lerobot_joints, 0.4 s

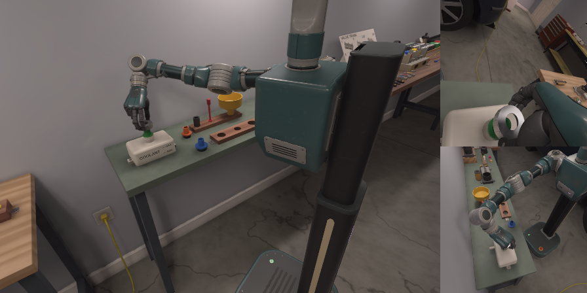R joints 80 -1 -53 36 91 -100 -85, 616 84 969, 1 2 -100, -53 85 1, 50, tips 15 13 124, 24 78 125, 6 78 125, -11 42 56, -22 41 51. Torso joints 659. Base. Camera -144 574 1389, 53 -66 -54, -80 -59 -6
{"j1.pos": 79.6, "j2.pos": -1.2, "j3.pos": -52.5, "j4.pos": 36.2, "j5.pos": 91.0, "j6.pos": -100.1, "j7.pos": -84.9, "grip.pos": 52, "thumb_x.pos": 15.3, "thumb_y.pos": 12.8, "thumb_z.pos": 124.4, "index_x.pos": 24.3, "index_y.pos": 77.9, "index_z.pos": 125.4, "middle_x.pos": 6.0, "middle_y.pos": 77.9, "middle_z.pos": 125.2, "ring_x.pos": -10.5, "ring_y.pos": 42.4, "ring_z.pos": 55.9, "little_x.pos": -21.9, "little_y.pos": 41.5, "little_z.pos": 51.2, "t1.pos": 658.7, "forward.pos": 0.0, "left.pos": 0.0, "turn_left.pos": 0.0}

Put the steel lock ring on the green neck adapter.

{"j1.pos": 78.7, "j2.pos": -1.0, "j3.pos": -52.6, "j4.pos": 36.2, "j5.pos": 90.5, "j6.pos": -99.5, "j7.pos": -85.7, "grip.pos": 37, "thumb_x.pos": 16.2, "thumb_y.pos": 27.2, "thumb_z.pos": 122.7, "index_x.pos": 23.6, "index_y.pos": 70.6, "index_z.pos": 124.5, "middle_x.pos": 5.9, "middle_y.pos": 69.3, "middle_z.pos": 123.3, "ring_x.pos": -10.7, "ring_y.pos": 42.6, "ring_z.pos": 55.5, "little_x.pos": -21.1, "little_y.pos": 40.6, "little_z.pos": 52.0, "t1.pos": 658.7, "forward.pos": 0.0, "left.pos": 0.1, "turn_left.pos": 0.0}
